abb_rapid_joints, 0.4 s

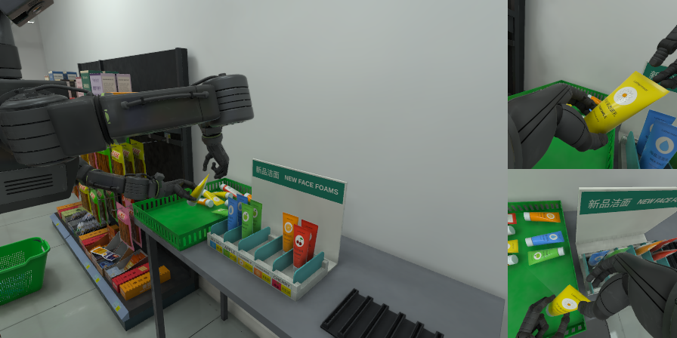R joints 99 22 -105 92 88 -71 122, 537 -7 257, -20 52 -83, 62 -59 -52, 31, tips 12 18 104, 20 62 106, 5 61 106, -8 34 55, -18 33 50. L joints 30 38 -71 116 -32 -65 143, 512 58 160, 62 -59 -52, -76 -62 -20, 33, tips 13 -16 105, 20 -62 105, 5 -60 105, -9 -35 47, -18 -35 43. Torso joints 828. Base. Camera -7 -740 535, 69 67 -28, 70 -71 1
T_ROB_R: MoveAbsJ [99.3,22.4,-105.1,91.7,87.6,-70.7,121.9], vmax, fine, tool0;
T_ROB_R: g_MoveTo 31.5;
T_ROB_R: Set_thumb [12.0,17.6,104.4];
T_ROB_R: Set_index [19.6,61.9,105.6];
T_ROB_R: Set_middle [5.4,61.5,105.6];
T_ROB_R: Set_ring [-8.3,33.8,55.5];
T_ROB_R: Set_little [-17.9,32.6,49.9];
T_ROB_L: MoveAbsJ [29.9,37.6,-71.1,115.7,-31.6,-64.8,142.8], vmax, fine, tool0;
T_ROB_L: g_MoveTo 32.9;
T_ROB_L: Set_thumb [12.7,-15.5,104.5];
T_ROB_L: Set_index [20.0,-61.7,105.4];
T_ROB_L: Set_middle [4.8,-60.4,105.3];
T_ROB_L: Set_ring [-8.5,-35.4,47.2];
T_ROB_L: Set_little [-18.3,-35.2,43.2];
Set_torso [827.9];
Set_base [0.0,0.0,0.0];

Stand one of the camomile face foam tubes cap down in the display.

T_ROB_R: MoveAbsJ [98.1,20.5,-106.5,91.6,86.3,-69.0,124.2], vmax, fine, tool0;
T_ROB_R: g_MoveTo 19.2;
T_ROB_R: Set_thumb [13.0,22.6,104.4];
T_ROB_R: Set_index [19.6,54.7,105.6];
T_ROB_R: Set_middle [5.4,54.3,105.7];
T_ROB_R: Set_ring [-8.4,33.9,54.6];
T_ROB_R: Set_little [-17.3,32.6,49.8];
T_ROB_L: MoveAbsJ [30.0,37.7,-71.0,115.9,-31.4,-64.9,142.6], vmax, fine, tool0;
T_ROB_L: g_MoveTo 17.9;
T_ROB_L: Set_thumb [14.7,-37.2,99.4];
T_ROB_L: Set_index [19.0,-50.9,103.2];
T_ROB_L: Set_middle [5.4,-50.7,102.3];
T_ROB_L: Set_ring [-8.6,-35.6,47.0];
T_ROB_L: Set_little [-18.0,-35.3,43.1];
Set_torso [826.7];
